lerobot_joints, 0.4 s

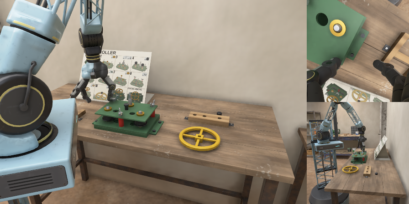R joints -32 31 43 126 -38 37 -68, 255 475 104, 2 0 -100, -98 17 -2, 74, tips 0 -51 176, 30 122 159, 0 46 178, -30 124 157. Torso joints 497. Base. Camera 244 -537 510, 24 88 -40, 96 -27 -1
{"j1.pos": -31.6, "j2.pos": 30.6, "j3.pos": 43.4, "j4.pos": 125.8, "j5.pos": -37.5, "j6.pos": 36.5, "j7.pos": -67.8, "grip.pos": 49, "thumb_x.pos": 0.0, "thumb_y.pos": -51.3, "thumb_z.pos": 176.4, "index_x.pos": 30.3, "index_y.pos": 122.4, "index_z.pos": 159.1, "middle_x.pos": 0.0, "middle_y.pos": 46.4, "middle_z.pos": 178.2, "ring_x.pos": -30.3, "ring_y.pos": 124.4, "ring_z.pos": 156.7, "t1.pos": 496.6, "forward.pos": 0.0, "left.pos": 0.0, "turn_left.pos": 0.0}

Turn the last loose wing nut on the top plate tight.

{"j1.pos": -31.9, "j2.pos": 34.5, "j3.pos": 42.8, "j4.pos": 119.0, "j5.pos": -37.6, "j6.pos": 40.2, "j7.pos": -70.5, "grip.pos": 47, "thumb_x.pos": 0.0, "thumb_y.pos": -48.3, "thumb_z.pos": 176.4, "index_x.pos": 30.3, "index_y.pos": 125.5, "index_z.pos": 156.1, "middle_x.pos": 0.0, "middle_y.pos": 46.1, "middle_z.pos": 178.4, "ring_x.pos": -30.3, "ring_y.pos": 124.1, "ring_z.pos": 157.3, "t1.pos": 496.6, "forward.pos": 0.0, "left.pos": 0.0, "turn_left.pos": 0.0}
